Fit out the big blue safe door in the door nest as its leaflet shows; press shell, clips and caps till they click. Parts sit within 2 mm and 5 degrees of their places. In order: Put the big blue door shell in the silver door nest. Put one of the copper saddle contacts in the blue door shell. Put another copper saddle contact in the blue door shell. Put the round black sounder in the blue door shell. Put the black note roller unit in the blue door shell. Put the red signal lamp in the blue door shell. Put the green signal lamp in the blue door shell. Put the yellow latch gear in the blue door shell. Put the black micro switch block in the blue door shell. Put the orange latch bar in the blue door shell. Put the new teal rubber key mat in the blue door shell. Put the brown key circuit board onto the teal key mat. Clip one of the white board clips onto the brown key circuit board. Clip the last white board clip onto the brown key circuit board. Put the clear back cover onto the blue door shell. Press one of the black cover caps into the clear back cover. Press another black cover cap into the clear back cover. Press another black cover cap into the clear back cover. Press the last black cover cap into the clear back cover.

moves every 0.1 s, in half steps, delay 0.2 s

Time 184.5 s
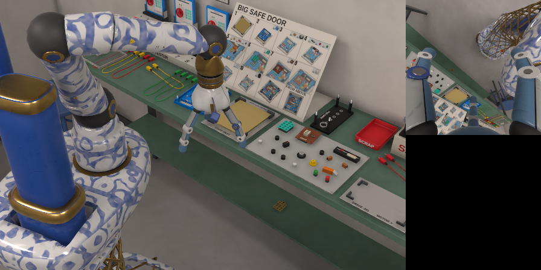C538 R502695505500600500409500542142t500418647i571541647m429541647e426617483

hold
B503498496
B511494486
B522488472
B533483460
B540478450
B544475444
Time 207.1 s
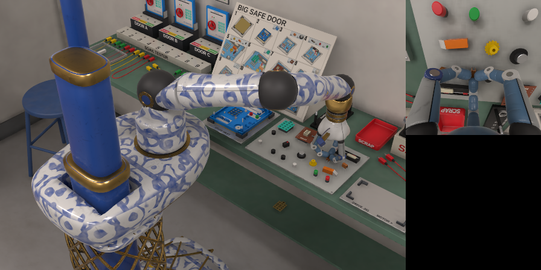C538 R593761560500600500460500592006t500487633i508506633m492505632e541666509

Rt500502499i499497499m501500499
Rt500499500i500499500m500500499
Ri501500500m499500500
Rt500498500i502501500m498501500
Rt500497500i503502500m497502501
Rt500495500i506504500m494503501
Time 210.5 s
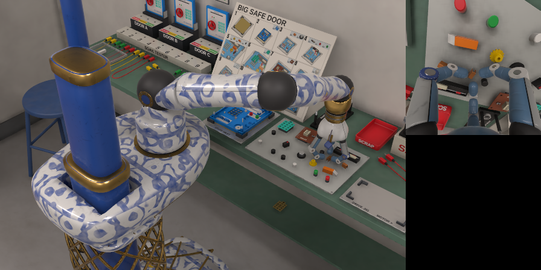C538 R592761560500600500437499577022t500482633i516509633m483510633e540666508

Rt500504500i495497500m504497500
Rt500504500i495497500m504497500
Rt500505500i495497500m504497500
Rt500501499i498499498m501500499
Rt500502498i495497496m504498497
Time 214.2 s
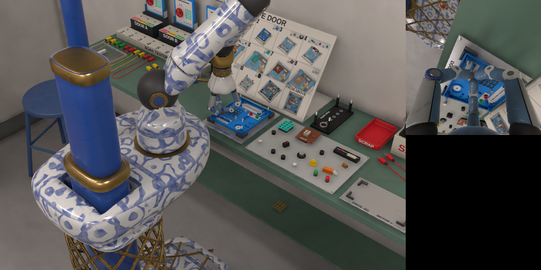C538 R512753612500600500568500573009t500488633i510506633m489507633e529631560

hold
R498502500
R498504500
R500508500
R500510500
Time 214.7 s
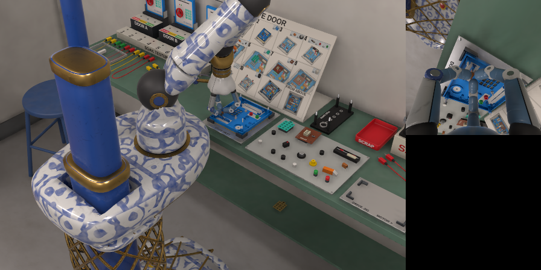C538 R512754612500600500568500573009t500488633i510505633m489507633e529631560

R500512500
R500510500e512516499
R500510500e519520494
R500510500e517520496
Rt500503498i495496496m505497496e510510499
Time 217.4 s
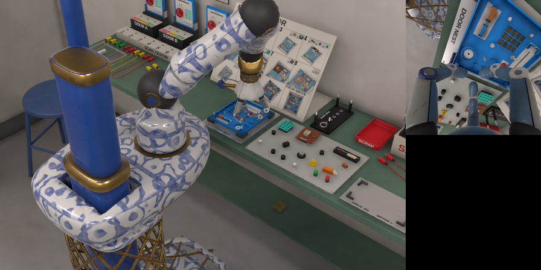C538 R536750597499600501571500570025t500480633i518510632m482510633e532633538

R603500431
R600500433498506498500
R600500435
R600500433498504498500
R602500433498506498500
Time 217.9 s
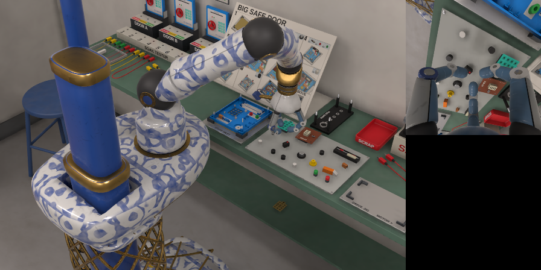C538 R562750579499600501575500567025t500480633i518510632m482510633e532639522

R600500435498506498500
R602500435498504498500
R602502433500504498500
R598506439500506498500
R580520451498506498500
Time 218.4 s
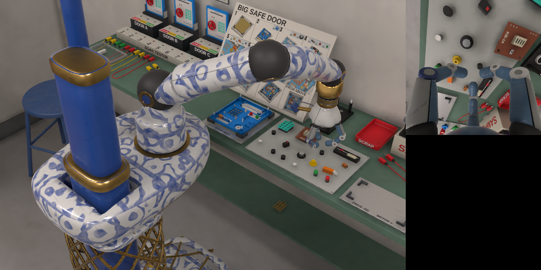C538 R588750562499600501577500564025t500480633i518510632m482510633e535649513

R558530466
R530532481498504496500
R511526495
R502516502
hold
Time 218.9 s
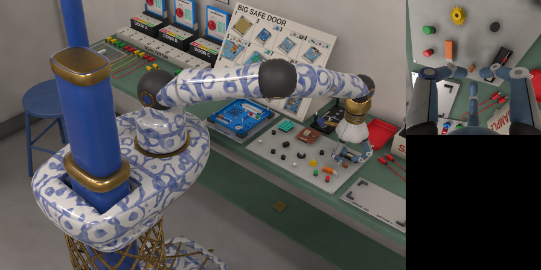C538 R603756551500600501580500560025t500480633i518510632m482510633e541660512

R500500502
hold
R500500502t500503499i498499500m502499500
R500506500500506500500t500502499i498499499m502499499
R500512498500510502500t500504498i496497498m505497498
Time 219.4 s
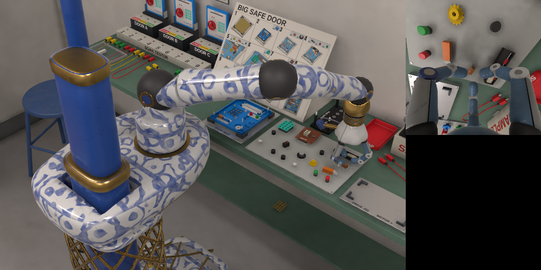C538 R603757552501600500580499560025t500480633i518510632m482510633e541661512

R498516498t500499500i500500501m500499500
R498514498500502500500t500501499i498499499m502499499
R500508498t500500501i500500501m500500501
Rt500501500i498499500m502499500
R500500500t500502499i496498498m504498498
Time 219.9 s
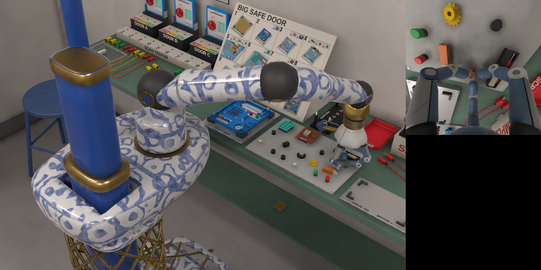C538 R603761551500600500583500556019t500482632i515509632m485508632e542663513

Rt500500501i500500501m500500501
Rt500502501i499499501m501500501
Rt500504501i498498502m503499502
Rt500505500i496498500
Rt500505500i496498500m504497500
Rt500505500i495498500m505497500
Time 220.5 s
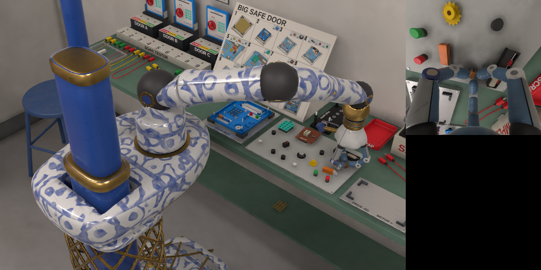C538 R603761551500600500583500556014t500485633i513507633m488507633e542663513

Rt500500499i498499498m502498498
Rt500502497i496497496m505497495
Rt500503497i495497495
Rt500503498
hold
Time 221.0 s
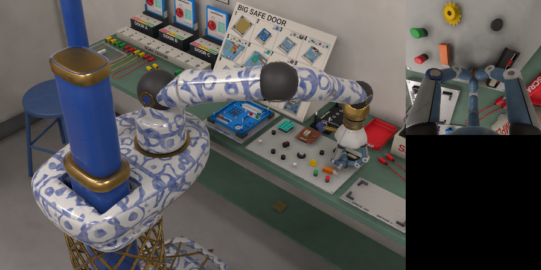C538 R603761551500600500583500556009t500487633i511506633m490506633e542663513

hold
R500492500
R500482500
R498462500
R491446505500498500500
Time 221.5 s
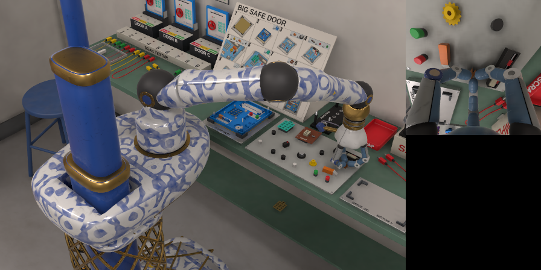C538 R603760551500600500583500556009t500487632i511506633m490506633e541663512

R463446524500496500500
R432460545500494500500e473440505
R411478556500494500500
R404490563500492502500
R402498565500492502500
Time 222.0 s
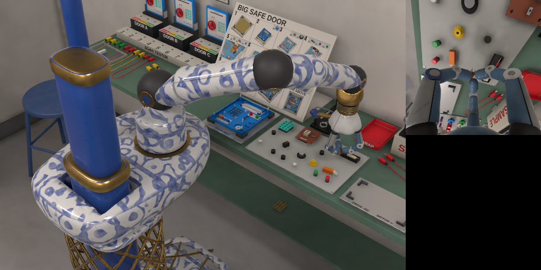C538 R596749556501600500581499558009t500487632i511506633m490506633e537652512

R402500565502494502500
R402500565502494502500
R402500565502494502500
R402500565500492502500
R400500565500492502500
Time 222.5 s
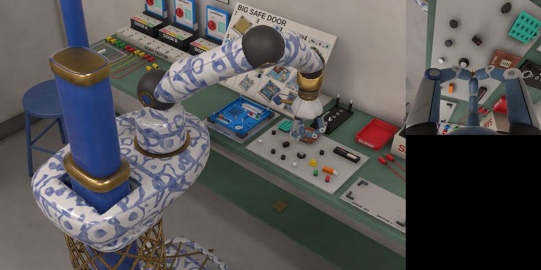C538 R571748572501600500577499563009t500487632i511506633m490506633e532641517

R402500565502494502500
R402500565502494502500
R402500565502492502500
R402500563502492502500
R402500563502494502500
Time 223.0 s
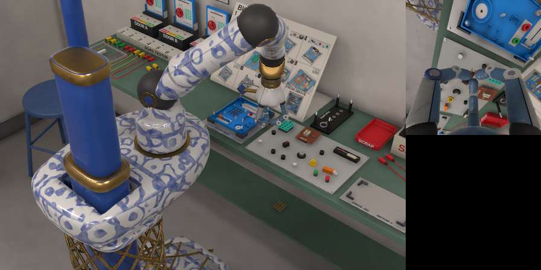C538 R546748589501600500573500568009t500487632i511506633m490506633e530633529

R404502561500494502500
R419510553500494502500
R437520541
R463524524502498502500
R483524510
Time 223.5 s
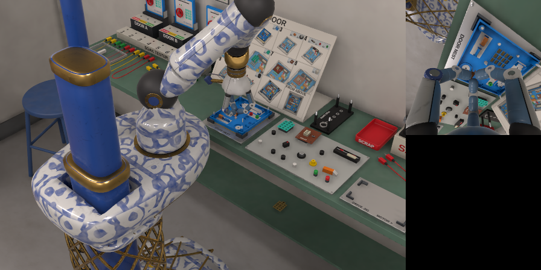C538 R522749605501600499569500572009t500487632i511506633m490506633e530630547

R496514504e502504514
hold
R500500500
hold
hold
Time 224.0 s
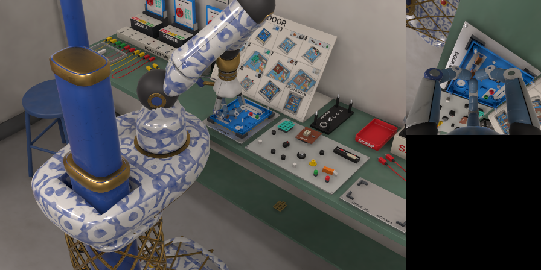C538 R517754608500600500569500573009t500487632i511506633m490506633e531632554

R502502500
R502504500
R502508500500502500500
R500510500
R500512500
R500510500
